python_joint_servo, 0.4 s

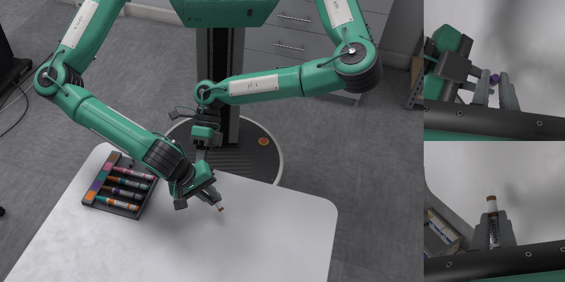R joints 54 31 -70 88 -96 63 34, 598 -41 79, -3 57 -82, 20 -80 -56, 13. L joints 81 8 -117 108 22 -78 14, 539 -76 112, 73 -15 -67, -63 25 -74, 14. Torso joints 657. Base. Camera 1247 -63 1026, -67 2 -74, 2 100 0
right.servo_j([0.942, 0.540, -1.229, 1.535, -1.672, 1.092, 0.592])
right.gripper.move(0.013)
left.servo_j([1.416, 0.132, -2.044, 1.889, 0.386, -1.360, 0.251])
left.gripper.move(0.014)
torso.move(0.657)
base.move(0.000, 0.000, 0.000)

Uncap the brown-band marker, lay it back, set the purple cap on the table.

right.servo_j([0.942, 0.538, -1.230, 1.531, -1.676, 1.088, 0.591])
right.gripper.move(0.000)
left.servo_j([1.429, 0.090, -2.031, 1.929, 0.411, -1.421, 0.275])
left.gripper.move(0.000)
